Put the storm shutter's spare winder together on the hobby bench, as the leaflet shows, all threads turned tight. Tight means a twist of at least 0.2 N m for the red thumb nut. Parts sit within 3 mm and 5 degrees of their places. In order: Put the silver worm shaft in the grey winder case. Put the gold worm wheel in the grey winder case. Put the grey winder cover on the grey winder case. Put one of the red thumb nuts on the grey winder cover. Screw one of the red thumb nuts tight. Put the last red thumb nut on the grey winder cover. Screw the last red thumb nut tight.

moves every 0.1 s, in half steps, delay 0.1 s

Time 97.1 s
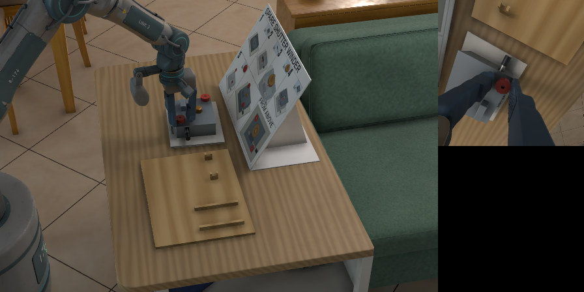C538 R467796658499600500415500448033e414672607

R510496487501374498500
R511496491500374500500
R511496495499400498500
R505498497499446498500
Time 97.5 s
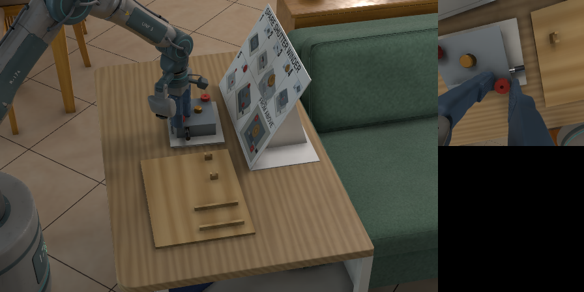C538 R470796656499600500485500401033e415673606

R500498498
hold
hold
R498496500500502500466
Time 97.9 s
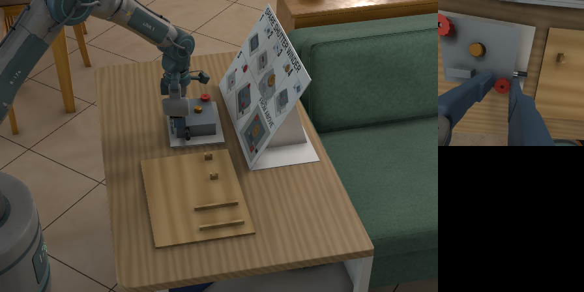C538 R470796656500600500498500400033e415673606

R498496502500508502500
R492496502500548502500
R488498502500594500500
R486498504500622500500
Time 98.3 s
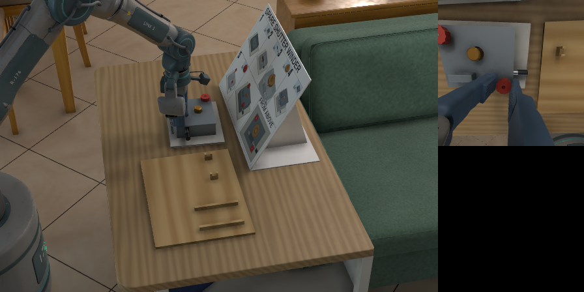C538 R470796657499600499478499402026e415673606

R487498506500626500500
R489498509500626500500
R493498510500626500500
R495498511500626500500
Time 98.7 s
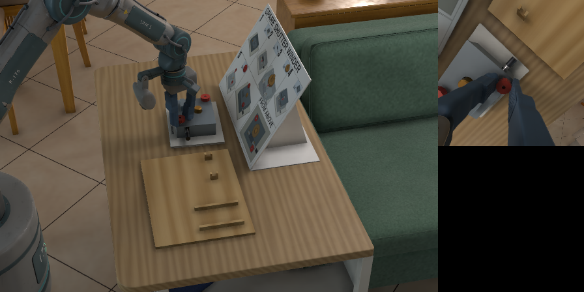C538 R468796659499600499411499454026e414673607

R498498512500626500500
R502498512500626500500
R505498512500626500500
R507498508499626498500
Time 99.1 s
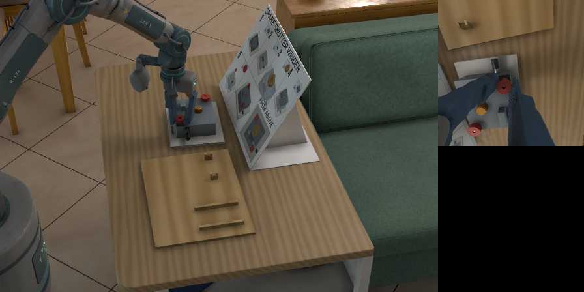C538 R467796661499600499408499539026e414674608

R510498506501624497500
R512498505500624497500
R513498502498626499500
R514498498498626499500
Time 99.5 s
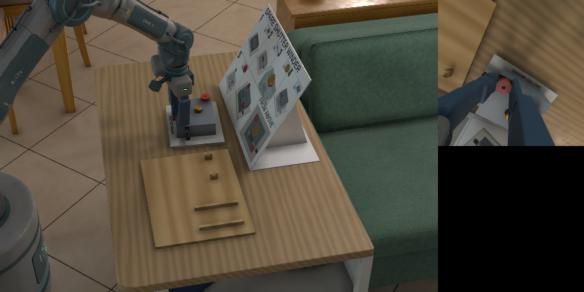C538 R470796664499600500481500598026e415676609

R513498494498626500500
R514498492498626498500
R512498489498626499500
R509498487497626499500
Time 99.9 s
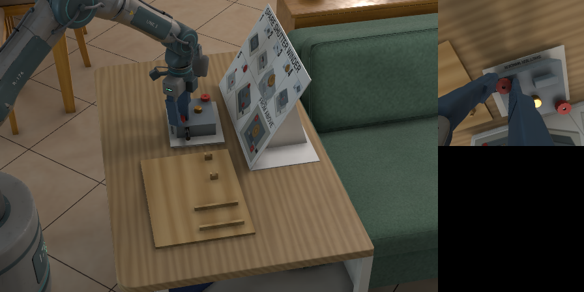C538 R472796663499600501563500578026e416676609

R507498484497624500500
R504498482496624502500
R501498480496626503500
R498498481498626501500
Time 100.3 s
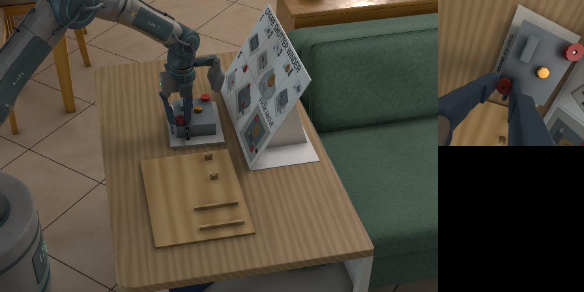C538 R474796661500600500599500513026e417676608

R494498482498618502500
R495498487498576502500
R497498493499532503500
hold
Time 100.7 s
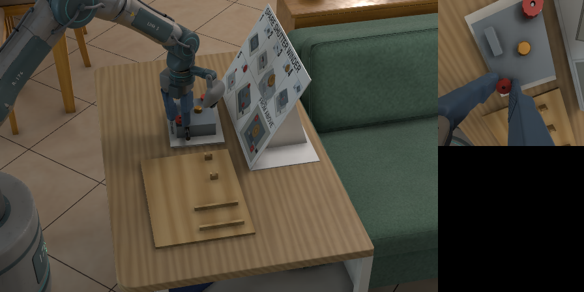C538 R473796659499600500586500448026e417675607

hold
R498498497500500500510
R498498497500500500508
hold
hold
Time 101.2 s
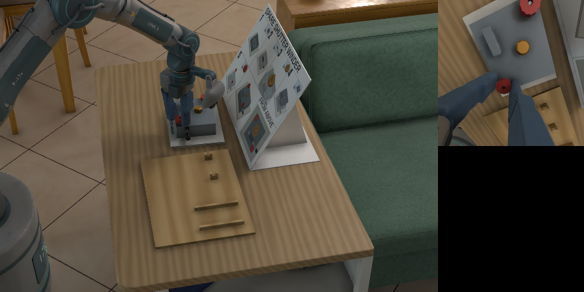C538 R473796659499600500585500448036e417675607

hold
R500496496
R502496496500492500500
R504496502502450499500
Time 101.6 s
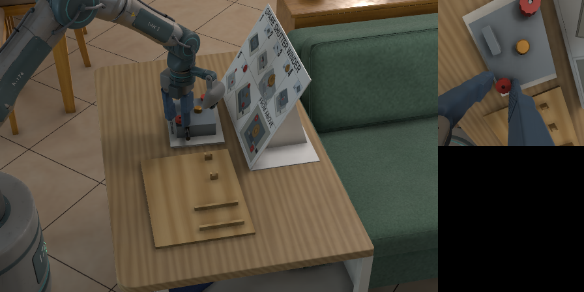C538 R473796658499600500585501448034e417675607

R503496510502406499500
R500498513502380499500
R497498513500374500500
R494496512500374500500
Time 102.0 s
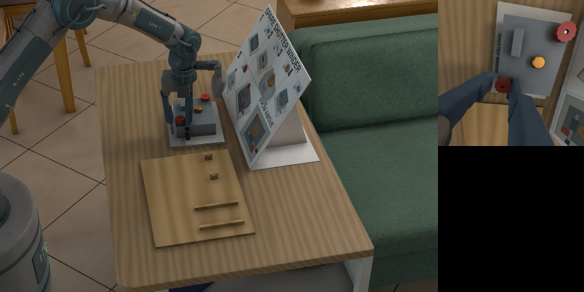C538 R474796661499600500598501520034e417677608

R491496513502374500500
R488496512502374501500
R484496508503374500500
R483496504503374500500
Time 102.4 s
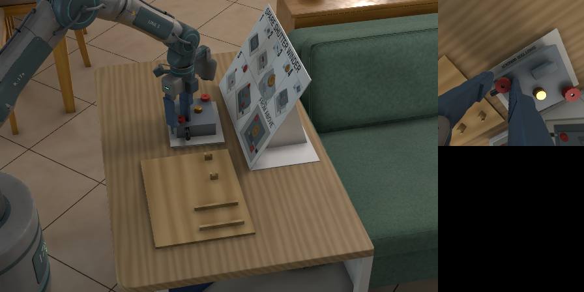C538 R473796663499600499557501582034e417677609

R482496501502374499500
R482498497502374499500
R484496495502376500500
R485496491500376500500
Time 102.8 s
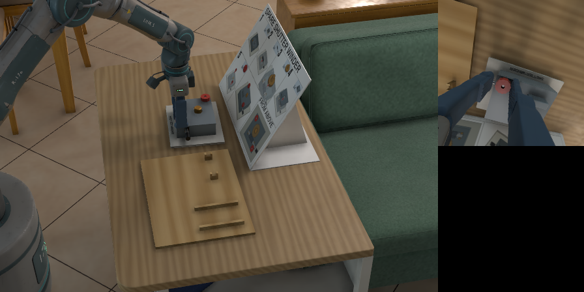C538 R469796664500600500473500596034e415676610

R485496488500374500500
R488496485500374500500
R492496483501374501500
R494498482500374500500
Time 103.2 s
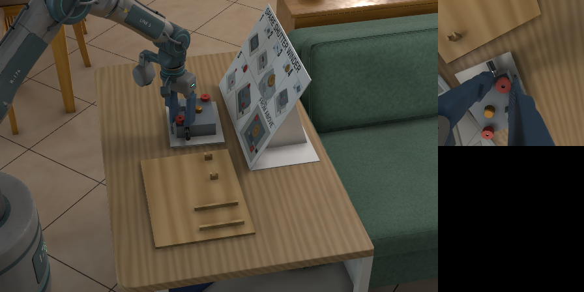C538 R467796661499600500405499531034e414673608

R496498482502374499500
R500496482502374500500
R506496483500376500500
R510496484501376498500
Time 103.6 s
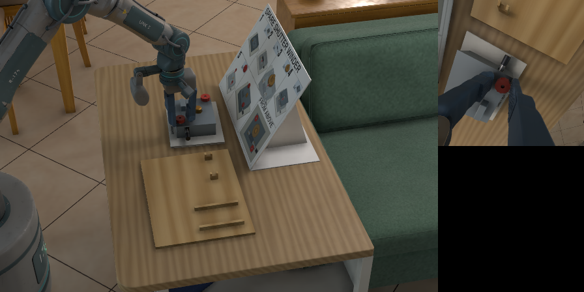C538 R467796658499600500415499448034e414672607

R510498487501374498500
R511496488501374499500
R512496492500382500500
R509496495500422500500
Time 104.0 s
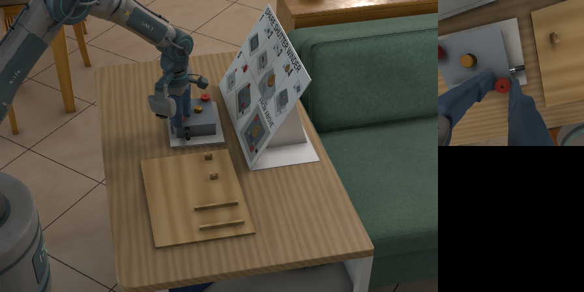C538 R469796657499600500474500403034e415672606

hold
hold
hold
hold
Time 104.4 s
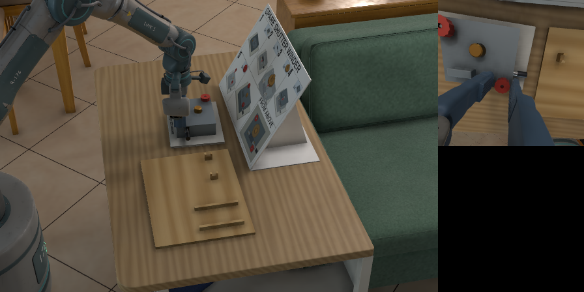C538 R470796656499600500498500400034e415673606

R498498502500500498466
R496498504500508498500
R492498504500548500500
R488496500500594500500
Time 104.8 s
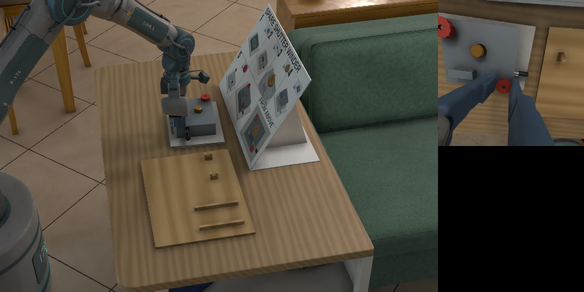C538 R470796657500600499486499401026e415673606

R486496504500620500500
R487496506500626500500
R489496509500626500500
R491496511500626500500
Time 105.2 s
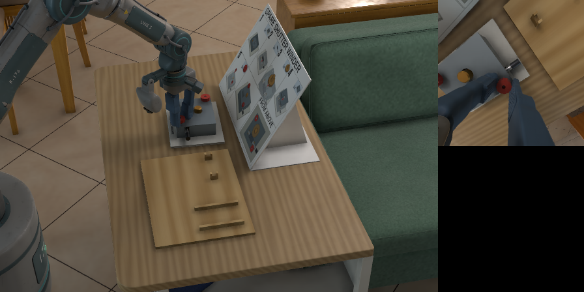C538 R468796658500600499417499445026e414673607

R495496511500626500500
R498496512502626501500
R500496512502624500500
R503496512500626500500
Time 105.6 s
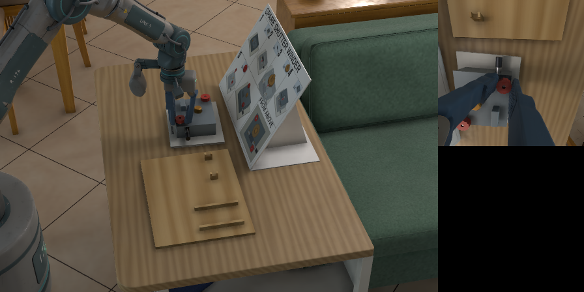C538 R467796661499600499402499518026e414673608

R507496508500626500500
R508496507500626500500
R511496503499624499500
R513498502498626499500
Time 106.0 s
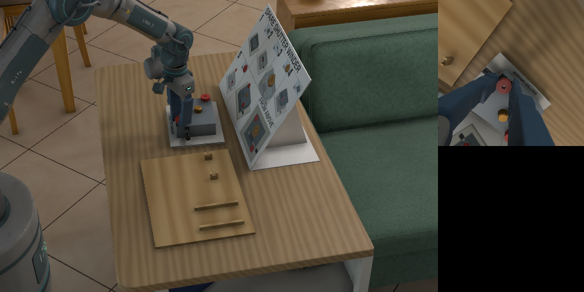C538 R469796663498600500450499587026e415675609

R513498499498626499500
R513498496498626500500
R512498492498624498500
R512498489498626499500
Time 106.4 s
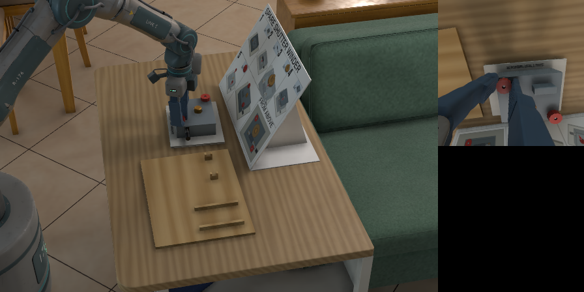C538 R471796663498600501535500594026e416676609

R509498487496626500500
R506498485496626501500
R502498484496624502500
R500498482499624502500
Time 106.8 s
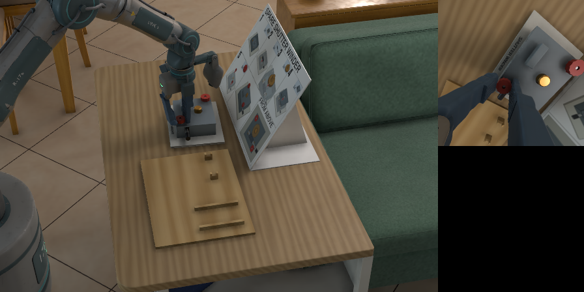C538 R473796662500600501594500534026e417676608

R496498483500626502500
R494498484498618502500
R496496489498578502500
R495496493499532503500
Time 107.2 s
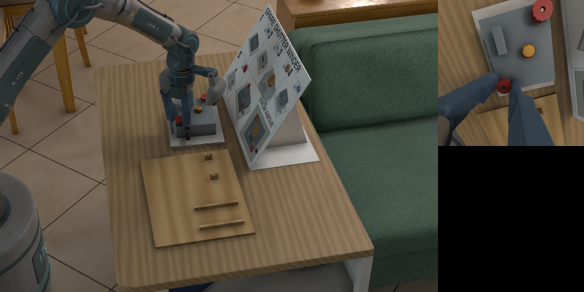C538 R473796659500600500589500454026e417675607

hold
hold
R498496497501500502510
R498496497501500502508
hold
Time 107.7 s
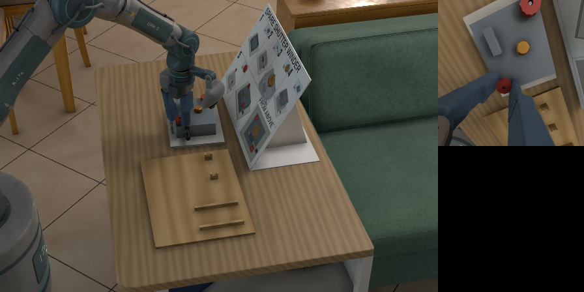C538 R473796659500600500585500448029e417675607

hold
hold
R499498498
R501498497500492500500
R504498502500452500500
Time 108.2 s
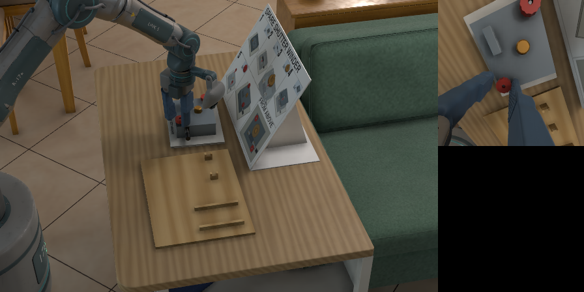C538 R473796659499600500585501448034e417675607

R505496509502406499500
R501496513502378499500
R497496513502374500500
R492498512502374498500
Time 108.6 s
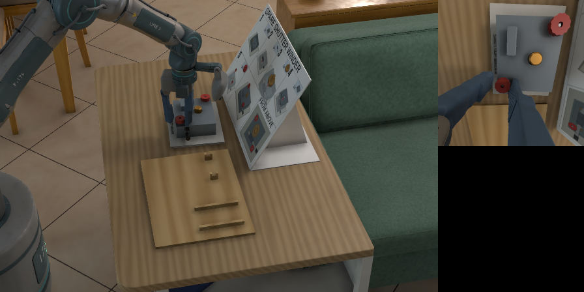C538 R474796660499600500600501498034e417676608

R489498512502374498500
R487496510501374498500
R486496509500374500500
R484498506501374502500
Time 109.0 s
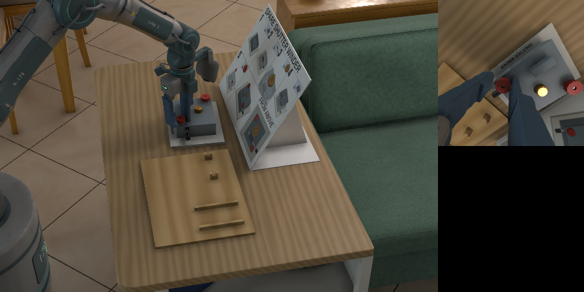C538 R473796663499600500565501576034e417677609

R483498502503376501500
R482496497502376499500
R482496493502374500500
R483496489500374500500
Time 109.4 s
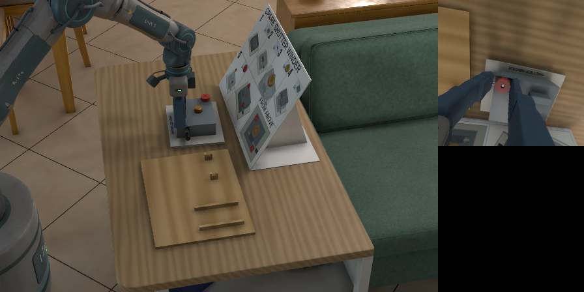C538 R469796664499600500474500596034e415675610

R485498488500374500500
R490496486500374500500
R491496484501374501500
R494496482503374501500
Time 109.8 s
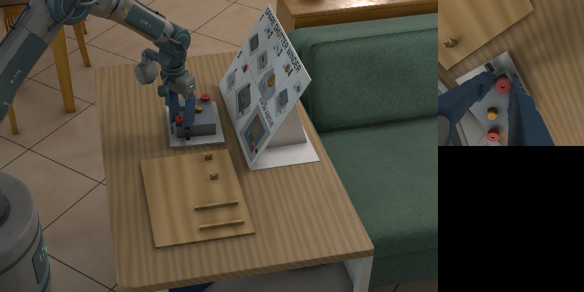C538 R467796662500600499414500551034e414674609

R498498482502376499500
R502498482500376498500
R504496482500374498500
R507496486500374500500
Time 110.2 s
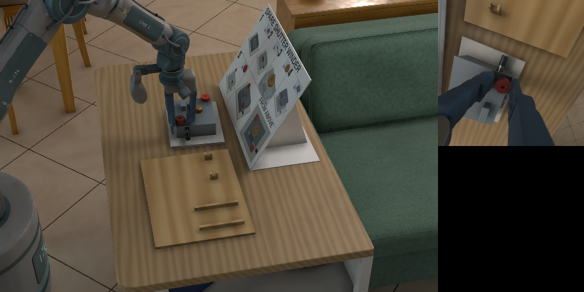C538 R467796659500600500405500468034e414672607

R510496487500374500500
R513498490500374500500
R513496494502382499500
R509496495502422499500
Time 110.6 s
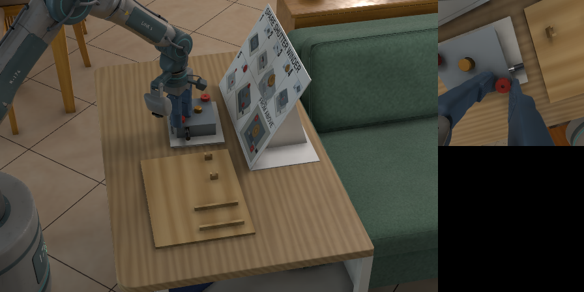C538 R469796657499600500464500407034e415672606

hold
hold
R498498498
hold
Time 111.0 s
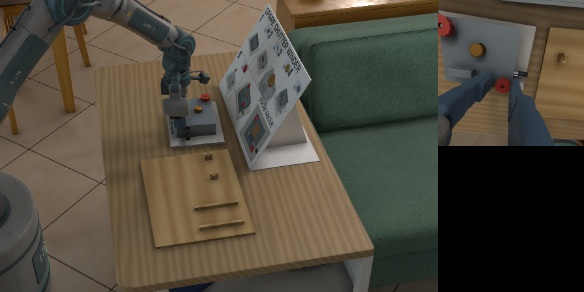C538 R470796657499600500498500400034e415673606

R498498498500500500466
R498496500
R494496502500526500500
R490496502498572500500
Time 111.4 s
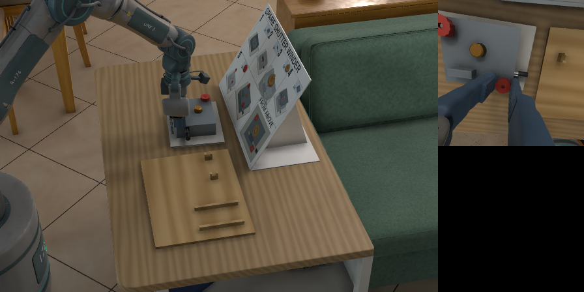C538 R470796657499600500493500400026e415673606

R486496503498610500500
R485496506500624500500
R488496508500626500500
R490496510500626500500
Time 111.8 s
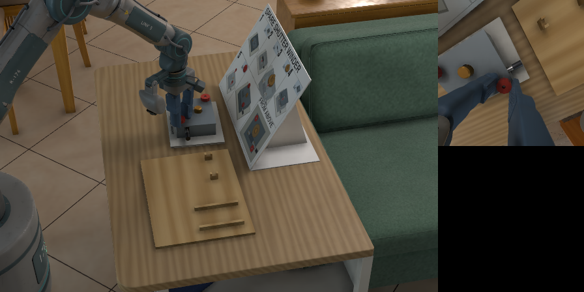C538 R468796658500600499431499428025e414672607

R493496512500626500500
R496496512500626500500
R499496512500626500500
R502498512500626500500
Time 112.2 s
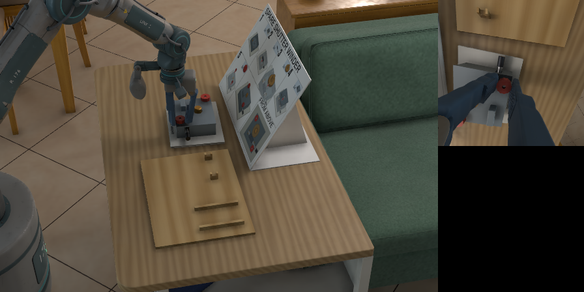C538 R467796661499600499402499518025e414673608

R504498509500626500500
R508498508500626500500
R509498506500626500500
R510498504500626500500
